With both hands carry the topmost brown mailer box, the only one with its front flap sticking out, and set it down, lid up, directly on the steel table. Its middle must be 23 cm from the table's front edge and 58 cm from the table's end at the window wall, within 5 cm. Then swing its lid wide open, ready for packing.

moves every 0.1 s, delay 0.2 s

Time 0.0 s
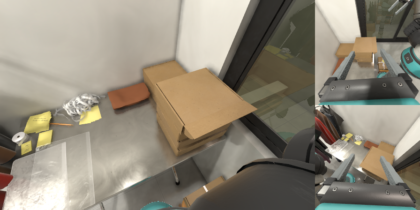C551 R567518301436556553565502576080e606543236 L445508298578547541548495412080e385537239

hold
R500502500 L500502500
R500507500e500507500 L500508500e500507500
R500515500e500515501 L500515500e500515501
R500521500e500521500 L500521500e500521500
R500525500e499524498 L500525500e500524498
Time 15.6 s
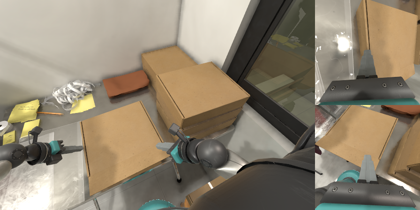C551 R498633303444573539565510575000e581584238 L415649312531584544579452538000e395571223

R513514482509489513500 L500503501
R510518488508489513500 L500503501
R509520494508490511500
R508522499508491510500
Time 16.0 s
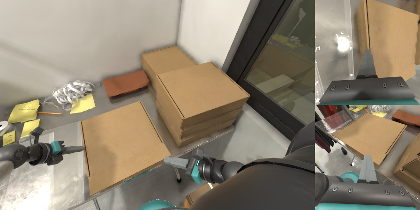C551 R505638292425556535548511587000e597567240 L415650312531584544579452538000e396572223

R505524500508490511500
R503527499508489512500 L500500499
R501527500507489511500e475528519
R499524501506491509500e474527516
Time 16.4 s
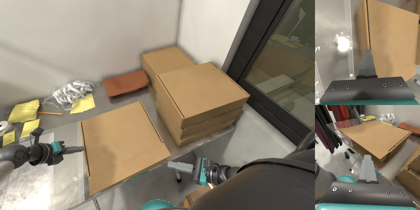C551 R508649291412539528533505594000e597567265 L415651312531584544579452538000e396572223

R499519502504494506500e477521511
R499514501503495504500e482516506
R500508501502497502500e490509503
hold
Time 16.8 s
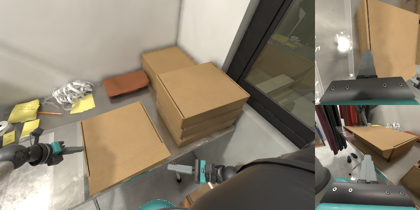C551 R508658291405525519520501598000e587578271 L415651312531584544579452538000e396572223

R500500500
hold
hold
L500502500
L500504500
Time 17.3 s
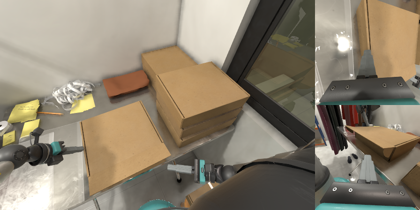C551 R508659292405524518519500598000e584580272 L415651312531584544579452538000e396572223

L500505500
L500506500
L500506500
hold
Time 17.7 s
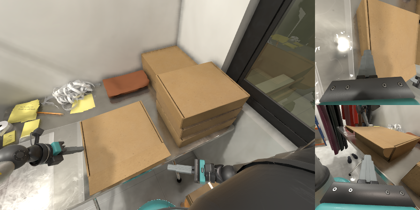C551 R508659292405524518519500598000e584580272 L414651312531584544579451537000e396572224

L500506500
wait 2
R490501504500504500500
R479502508500507500500e492507500
R471503511500509500500e488509502
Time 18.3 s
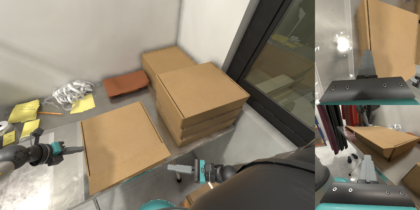C551 R507659292405524519519500598000e584580272 L415651312531584544579451537000e396573224

R468503513500511500500e486512498
R468499512499510500500e490511493
R471491511499508500500e495506493
R482481507500504500500e506496496
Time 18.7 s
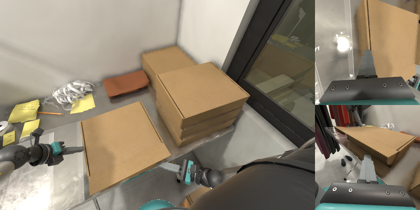C551 R494660297408524532533500594000e579584272 L415651312531584544579451537000e396573224

R493472504
R498466503501499501500
R497461503501498502500
R495457505500498502500
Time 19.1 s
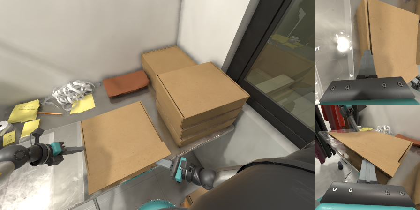C551 R488651299410524537538500592000e581583270 L414651312531584544579451537000e396573224

R493453507500498502500
R492452510501497501500
R491452513501497501500
R489453516500497500500
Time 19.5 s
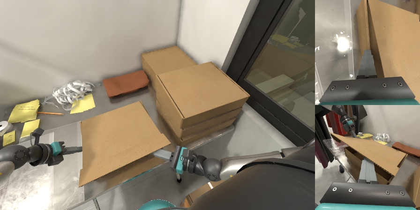C551 R486632302409521535536500593000e589574272 L414651312531584544579451537000e396573224

R487456518
R485457520500498499500e503499494
R484458522499498498500e497514482
R484461524499498497500e488527479
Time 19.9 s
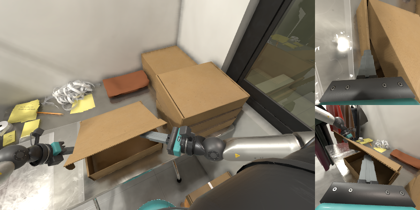C551 R481612309408522532532500595000e594567275 L415651312531584544579451537000e396573224

R485464529499499496500e480529491
R483467532499499495500
R482471535499500495500
R480477537499501495500
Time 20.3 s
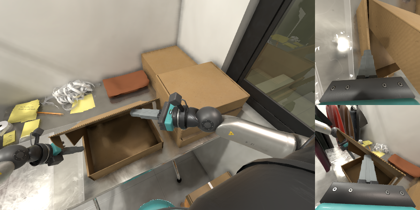C551 R474595321408527529530500595000e589576269 L414651312531584544579451537000e396573224

R479482540498502495500
R477486542498504495500
R477491544498507495500
R477495545498508495500
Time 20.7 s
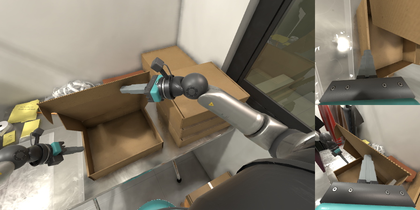C551 R466585338411535530532500595000e576582283 L414651312531584544579451537000e396573224

R477499546498508496500
R477504546498509496500
R478508546498509496500
R478512546498509496500 L500505500
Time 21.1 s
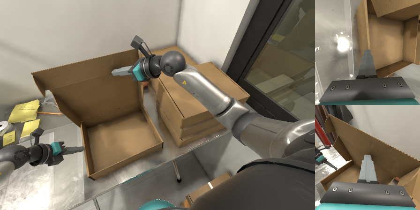C551 R455583357418542538542500591000e558583296 L415651312531584544579451537000e396573224

R479517545498509496500
R480521542498510496500 L500506500
R481525540498510497500
R481530539497510497500
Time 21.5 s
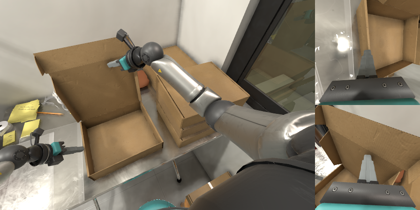C551 R446589376426548547554500584000e541580304 L415651312531584544579451537000e396573224

R483535535497511497500
R488541524498510497500
R494547513498509497500 L500505500
R500550501499507498500
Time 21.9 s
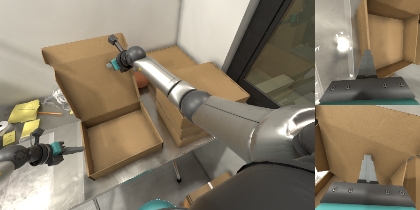C551 R438602391436554555566501575000e524575308 L415651312531584544579451537000e396573224

R504549492499505499500
R506545489499504499500
R505537490499503500500
R504531491499503500500 L500506500
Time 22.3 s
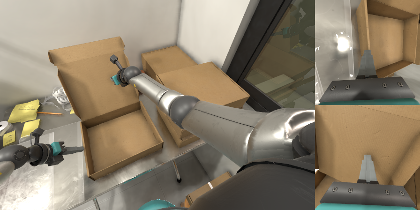C551 R439622391443556559572500569000e516576305 L415651312531584544579451537000e396573224

R504527494499503499500
R502523497499502499500
R500520499499502499500
R499515501499502499500
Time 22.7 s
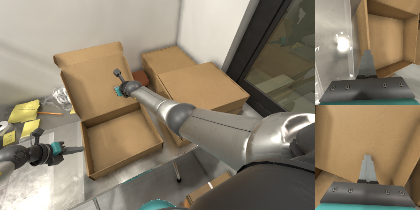C551 R440635387445557561575500566000e514579301 L414651312531584544579451537000e396573224

R498511502499501499500
R499506502499501499500
hold
hold
